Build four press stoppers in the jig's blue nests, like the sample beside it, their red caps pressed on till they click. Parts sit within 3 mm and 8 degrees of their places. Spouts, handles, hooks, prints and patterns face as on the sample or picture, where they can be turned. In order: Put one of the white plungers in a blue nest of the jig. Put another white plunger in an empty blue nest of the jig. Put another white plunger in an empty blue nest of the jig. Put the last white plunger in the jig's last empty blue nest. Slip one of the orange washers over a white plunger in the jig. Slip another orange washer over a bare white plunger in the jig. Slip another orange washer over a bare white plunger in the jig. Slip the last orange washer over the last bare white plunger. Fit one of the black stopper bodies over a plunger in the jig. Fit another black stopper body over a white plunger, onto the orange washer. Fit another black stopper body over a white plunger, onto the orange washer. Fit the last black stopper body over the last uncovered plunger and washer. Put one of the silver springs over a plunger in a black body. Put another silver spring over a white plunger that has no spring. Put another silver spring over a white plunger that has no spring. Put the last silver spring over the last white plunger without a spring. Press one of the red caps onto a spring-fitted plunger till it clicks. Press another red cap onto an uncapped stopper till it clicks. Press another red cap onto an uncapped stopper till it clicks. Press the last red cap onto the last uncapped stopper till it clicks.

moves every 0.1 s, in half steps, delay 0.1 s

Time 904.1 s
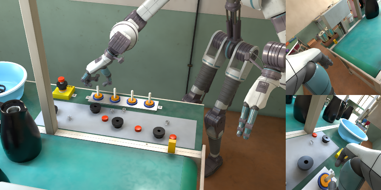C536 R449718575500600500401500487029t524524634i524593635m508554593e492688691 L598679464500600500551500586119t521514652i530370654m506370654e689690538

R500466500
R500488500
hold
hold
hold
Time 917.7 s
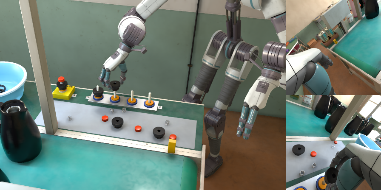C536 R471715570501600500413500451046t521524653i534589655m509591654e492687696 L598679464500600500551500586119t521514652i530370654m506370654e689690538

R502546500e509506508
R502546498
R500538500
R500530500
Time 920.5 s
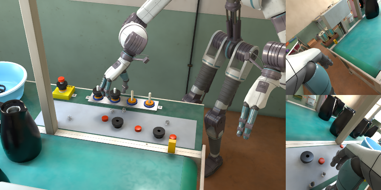C536 R474718550501600501413501450059t521518653i534598655m509598654e494690673 L598679464500600500551500586119t521514652i530370654m506370654e689690538

R515518403e516504411
R514524409e521502416
R513530425e521502437
R509530447
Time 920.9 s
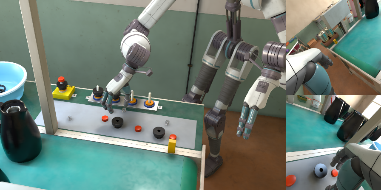C536 R478722530501600501414501449059t521518653i534598655m509598654e498690655 L598679464500600500551500586119t521514652i530370654m506370654e689690538

R505524474498498500500
hold
hold
hold
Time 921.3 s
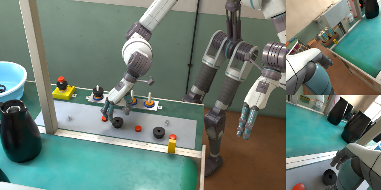C536 R478726525501600500414501449059t521518653i534598655m509598654e499690653 L598679464500600500551500586119t521514652i530370654m506370654e689690538

hold
hold
R496512497
R493524495
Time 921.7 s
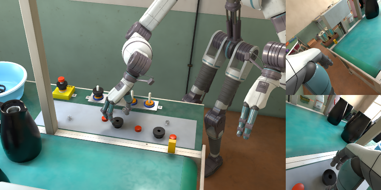C536 R478726525501600500414501449059t521518653i534598655m509598654e499691653 L598679464500600500551500586119t521514652i530370654m506370654e689690538

R495532497
R496530497t500502500i500498500m500499500
R500524500t500505500i500495500m500496500
R500512500
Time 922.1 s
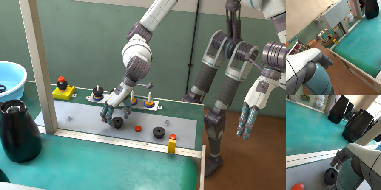C536 R477733524501600500414501449058t521519653i534597655m509598654e501692653 L598679464500600500551500586119t521514652i530370654m506370654e689690538

Rt500504500i500495500m500496500
Rt500504500i500495500m500496500
Ri500495500m500496500
Rt500499500i500499500m500501500
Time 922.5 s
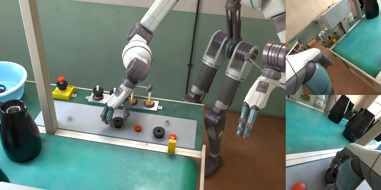C536 R477733524501600500414501449048t521523653i534591655m509593654e501692653 L598679464500600500551500586119t521514652i530370654m506370654e689690538

Rt500505500i499498500m500499500
R502498502t501511498i499496499m500497499
R506478513t501515498i499494499m500494499
R510454531t501513498e485496524
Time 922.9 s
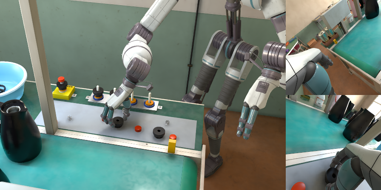C536 R478732525501600500414501449046t521525653i534591655m509593654e500692654 L598679464500600500551500586119t521514652i530370654m506370654e689690538

R519436549t501513498i499491499m500492499e480494539
R524432564e482496547
R528430575e483496554
R529434579
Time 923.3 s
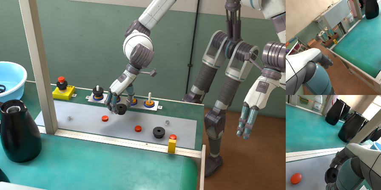C536 R482718538500600499414500449046t521525653i534590655m509592655e497691664 L598679464500600500551500586119t521514652i530370654m506370654e689690538

R531442582
R532446584
R535460589502498498500e491496566
R534476588e494496570
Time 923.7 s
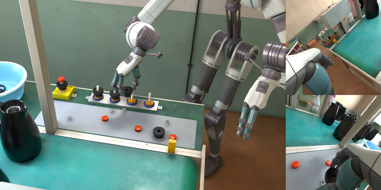C536 R489706555500600499415500448046t521525653i534590655m509592655e495691677 L598679464500600500551500586119t521514652i530370654m506370654e689690538

R525510568
R517536540
R509532516
R501512504
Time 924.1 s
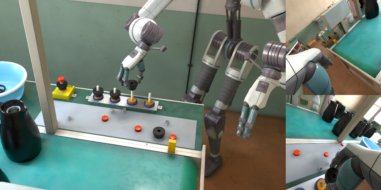C536 R493710566501600500415500448046t521525653i534590655m509592655e496692688 L598679464500600500551500586119t521514652i530370654m506370654e689690538

hold
hold
R500506498
R501510496
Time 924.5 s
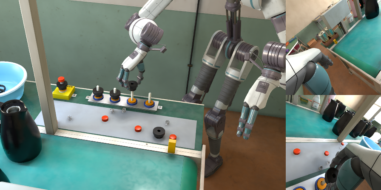C536 R492711565501600500415501448046t521525653i534590655m509592655e496692688 L598679464500600500551500586119t521514652i530370654m506370654e689690538

R501516496
R498518498
R498522500
R500528502
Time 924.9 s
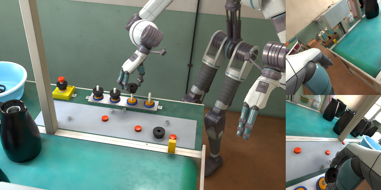C536 R492715565501600500415501448046t521525653i534590655m509592655e498693688 L598679464500600500551500586119t521514652i530370654m506370654e689690538

R502538502e507504514
R502546500e507504514
R500546500
R500538500
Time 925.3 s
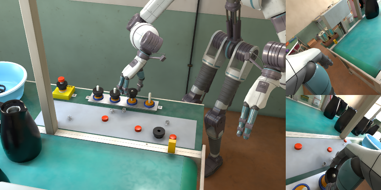C536 R493724565501600500415501448046t521525653i534590655m509592655e499694691 L598679464500600500551500586119t521514652i530370654m506370654e689690538

R500530500
R500522500t501511499i500494499m499495499
R502514500t500504500i500498500m500498500
Rt501500500i500501500m500501500
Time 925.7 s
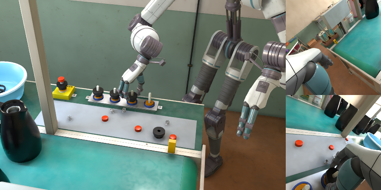C536 R492727565500600500415500448046t521524653i534590655m509592654e501695692 L598679464500600500551500586119t521514652i530370654m506370654e689690538

R500512500t500499500
R500512500i500501500m500501500
Rt500499500i500501500m500501500
Rt500497500i500504500m500504500
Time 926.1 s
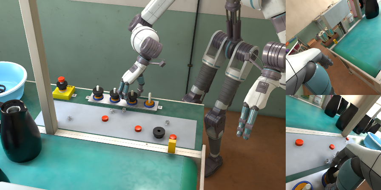C536 R492729565501600500415501448049t521523653i534591655m509593654e501695692 L598679464500600500551500586119t521514652i530370654m506370654e689690538

Rt500494500i500508500m500507500
Rt500495500i500506500m500505500
Rt500497500m500501500
hold
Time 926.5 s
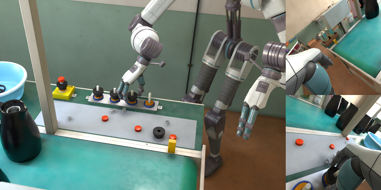C536 R493729565501600500415501448060t521518653i534598655m509599655e501695692 L598679464500600500551500586119t521514652i530370654m506370654e689690538

R500494500
R500490500t500501500
R500490500
hold
hold
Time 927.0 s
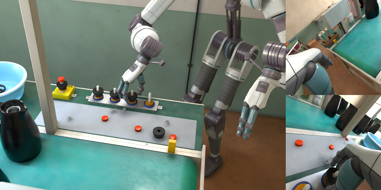C536 R492727565501600500415501448059t521518653i534598655m509598655e501695692 L598679464500600500551500586119t521514652i530370654m506370654e689690538

hold
R500470498
R504442493e482490476
R522440460e489496441
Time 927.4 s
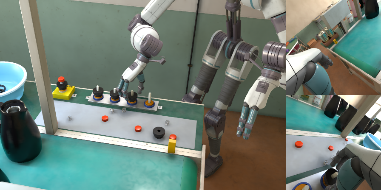C536 R493721564501600500415500448059t521519653i534598655m509598655e499694690 L598679464500600500551500586119t521514652i530370654m506370654e689690538

R543464425e506510405
R554480403e519514385
R557492399e524512387
R556496401e530508392
